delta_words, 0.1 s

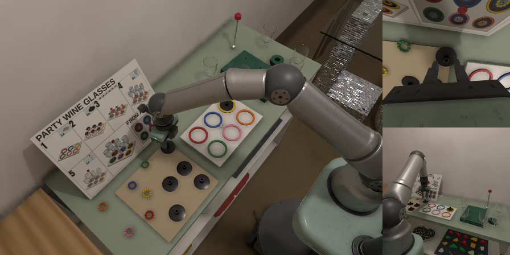R -95 918 511, 0 100 0, 46 0 89, 34. Camera 976, -1 85 53, 100 1 0

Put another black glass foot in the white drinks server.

R down 4 tipaway 0
